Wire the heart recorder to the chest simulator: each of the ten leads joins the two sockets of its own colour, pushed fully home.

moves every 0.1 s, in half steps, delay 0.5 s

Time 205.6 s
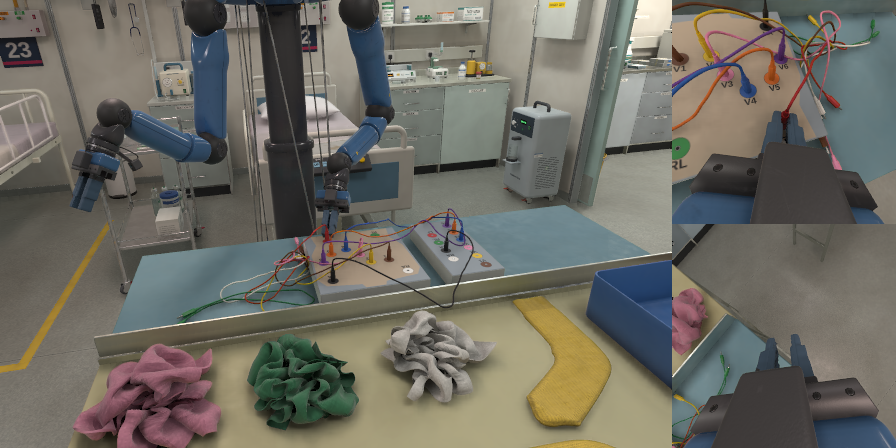C525 R353601481470580448413500550021e406592572 L491647531484565426402500521010e537584641

L502496512
L505492525
L507476531503498500500
L508460532507496502500
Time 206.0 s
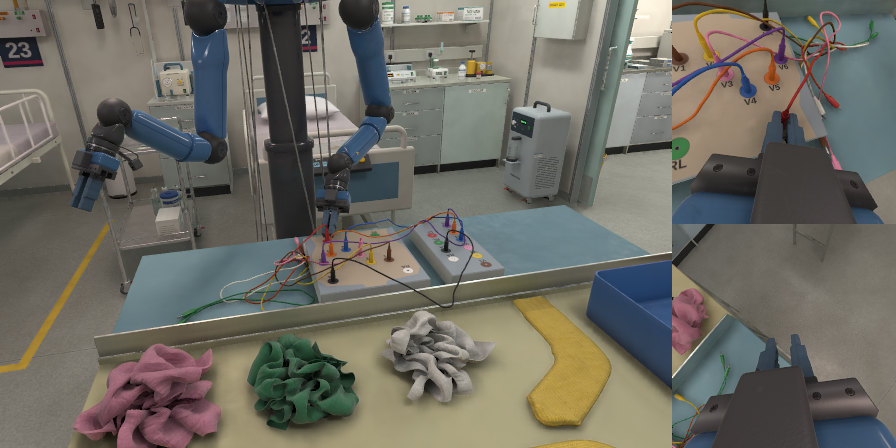C525 R353601481470580448413500550021e406592572 L491647531483564425402499521010e537584642

L504450527514492504500
L500446518521488506519
L495446507528486508500
L489446493530484512500
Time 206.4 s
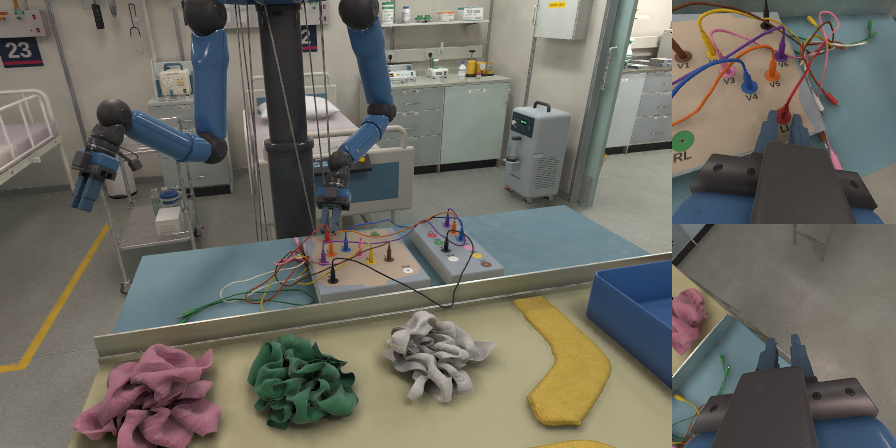C525 R353601481470580448413500550021e406592572 L492645534484565425402499521021e539583643

L483452483532482510500
L481458474532482510500
L479464465533482512500
L477470459533482512500
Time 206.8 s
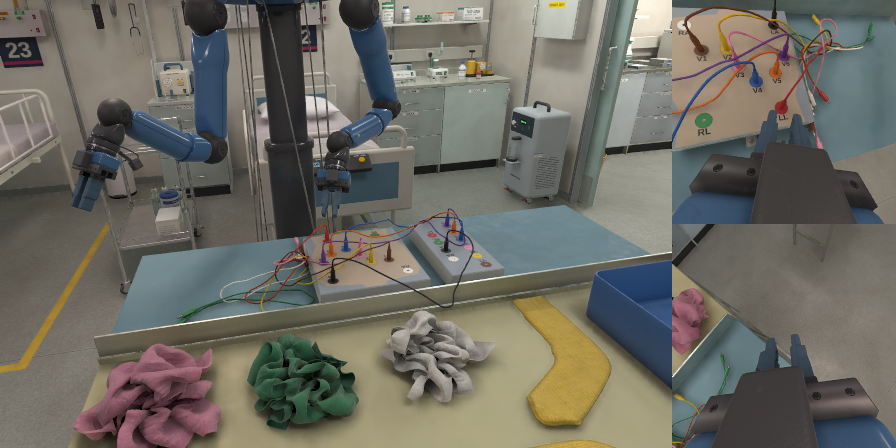C525 R353601481470580448413500550021e406592572 L493634539486573433401493513021e543580646

L475480453532482510500
L474486452532482510500
L474494452533482512500
L475500451533482512500
